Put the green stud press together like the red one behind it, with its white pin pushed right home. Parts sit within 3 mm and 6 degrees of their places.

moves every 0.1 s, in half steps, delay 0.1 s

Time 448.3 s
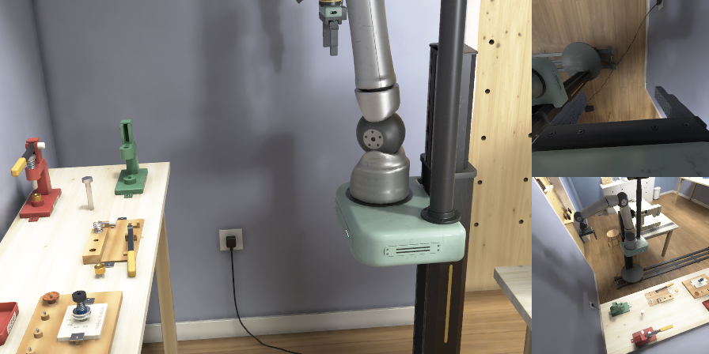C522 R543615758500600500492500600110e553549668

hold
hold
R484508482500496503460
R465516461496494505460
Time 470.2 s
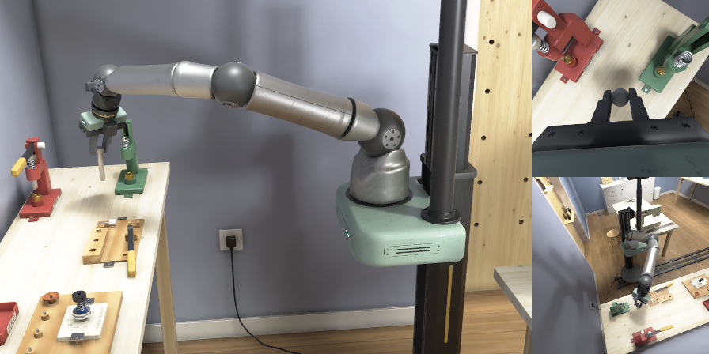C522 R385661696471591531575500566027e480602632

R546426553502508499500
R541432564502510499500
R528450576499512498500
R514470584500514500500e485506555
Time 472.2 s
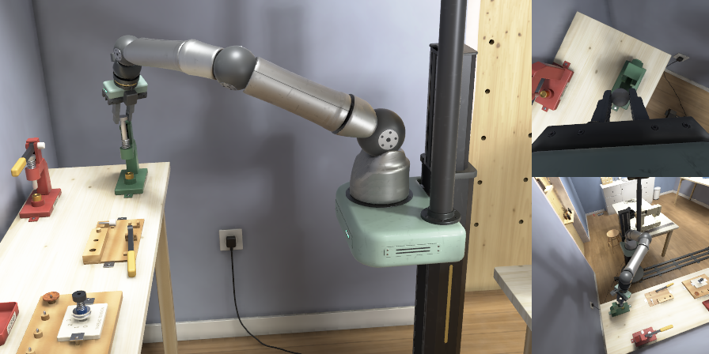C522 R395652724477591535583500556027e480598647

hold
hold
R500520500
R500542500
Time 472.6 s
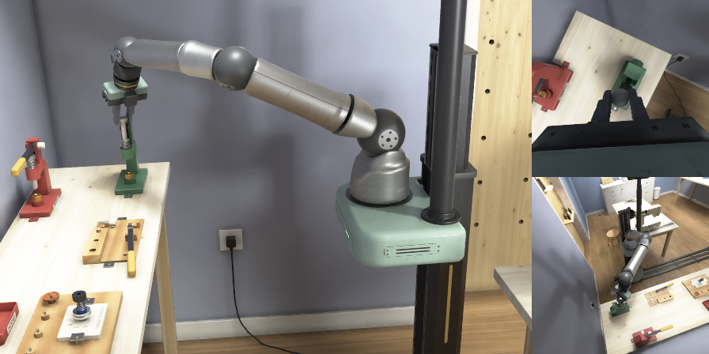C522 R395653724477591535583500556027e479598647

R500552500
R502548499
R499536498
R499524498
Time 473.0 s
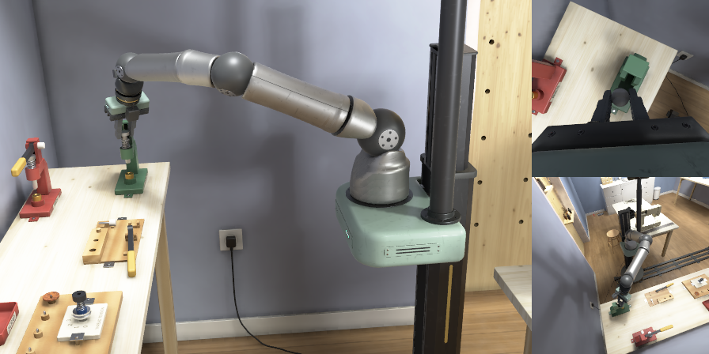C522 R395664724477591535583500556027e478601645

hold
R500502500
hold
hold
R500500500500500500510
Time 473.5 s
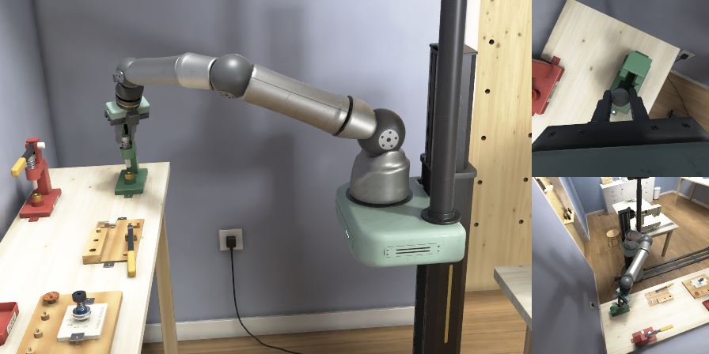C522 R395666724477591535583500556027e478602645

R500500500500500500509
hold
hold
R504490495e500500490
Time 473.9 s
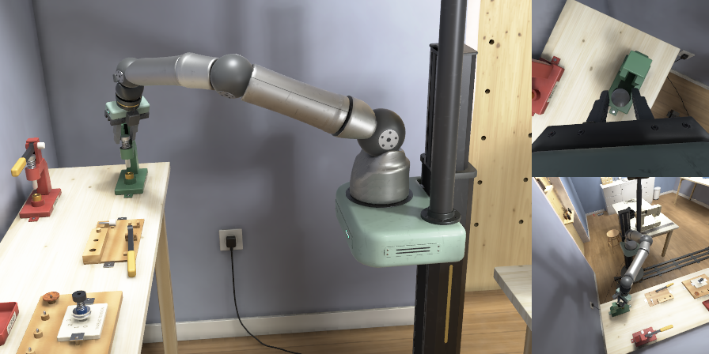C522 R395666724477591535583500556036e478602645

R508470487
R513464466501502502500
R518476440504506502500
R518492415506510501500
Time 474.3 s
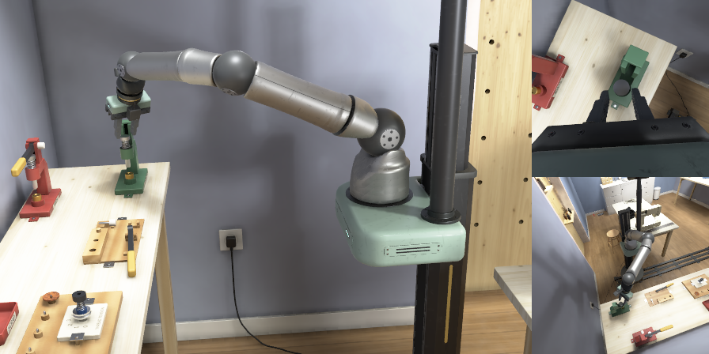C522 R397660719476590536584500555036e479600641

R516508402506512501500
R518516398507512503484e526514402
R517520397507512503500
R517520397508512501500
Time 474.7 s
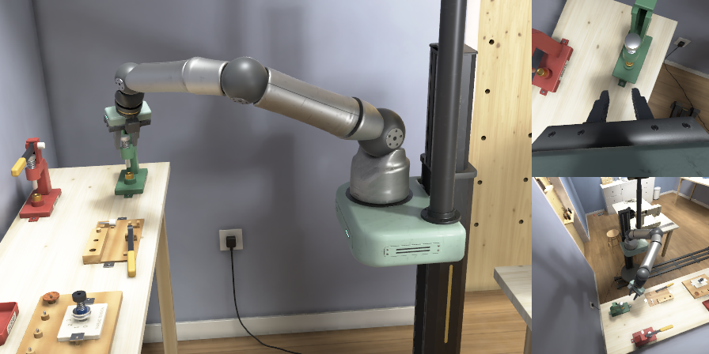C522 R401662697478588542588499547036e485599621

R518522398507512500500
R517526397506512501500e534536421
R518530398507512503500e534542424
R516532399507512503500e534548428
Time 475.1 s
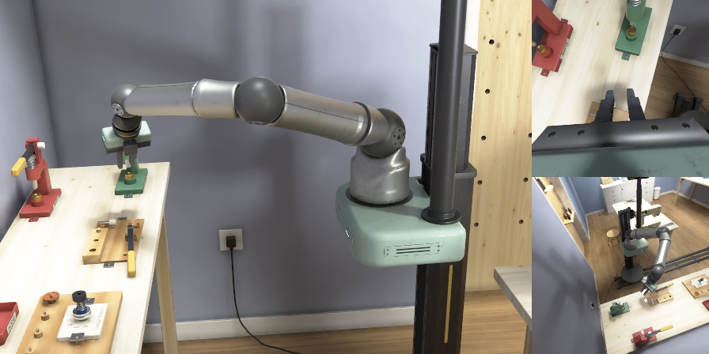C522 R405667674481585549592498539020e493605602

R516532399507512503500
R516538402507512503500
R516540402506510501500
R516540402506510501500
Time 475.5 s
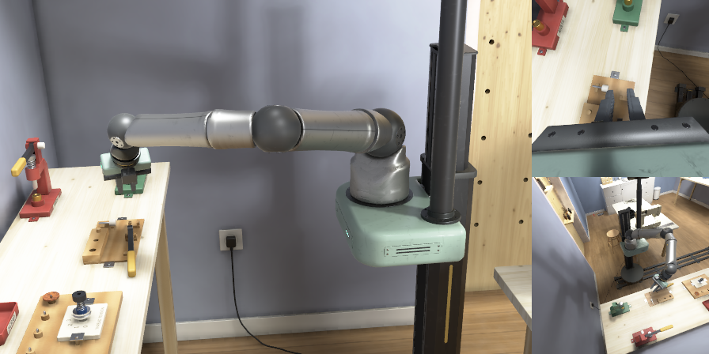C522 R408675652484582555595499530020e501616587

R516542402507512503500e528556460
R517544404507512503500e524560465
R515544408506510501500
R513538419504508502500
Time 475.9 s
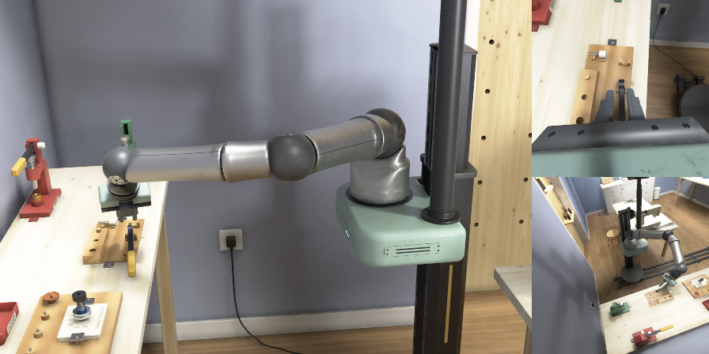C522 R412684630488579560598499522020e507627578

R511528437503508500500
R506518461
R501508484
R500502497500500500500
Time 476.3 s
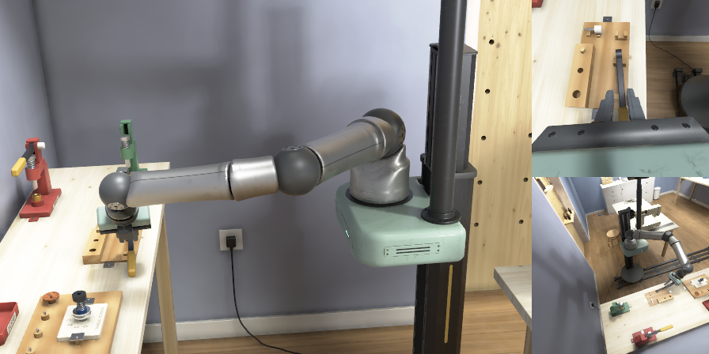C522 R414690618490577563598499517020e509634576

hold
hold
hold
R498510511501500502500
R498520521
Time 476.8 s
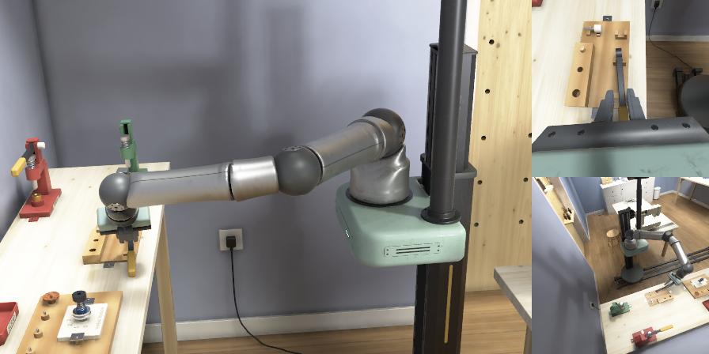C522 R414690618490577563598499517020e510634576

R499526526501500502500
R498524524
R497522517
R498518514
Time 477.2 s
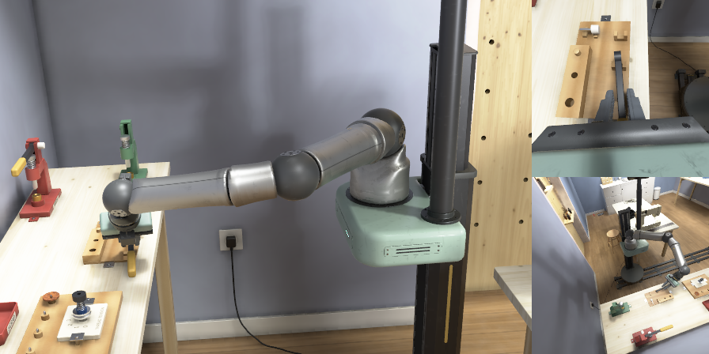C522 R413695623489577563598500517020e509636576

hold
hold
R500500500500500500486
hold
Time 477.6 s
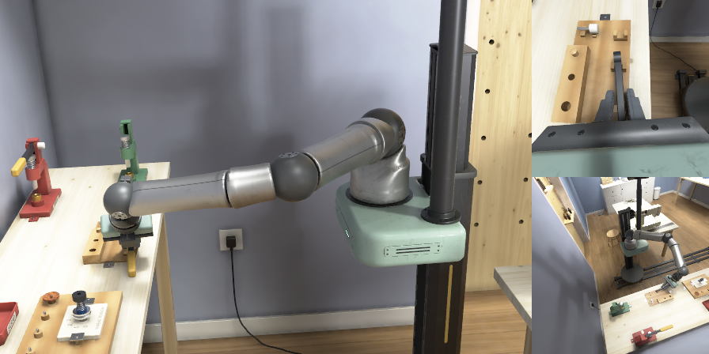C522 R413697625489577563598500517020e508637576

hold
hold
R500498500
R500480500e502496499
R499460506e504484499
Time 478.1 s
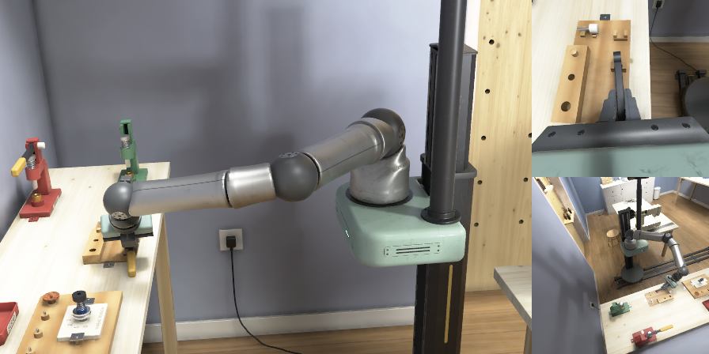C522 R413697625489577563599500517012e508637576

R495448531497500500500e491468509
R488444558494498499500e483458517
R485442575494498499500
R485440582494498499500
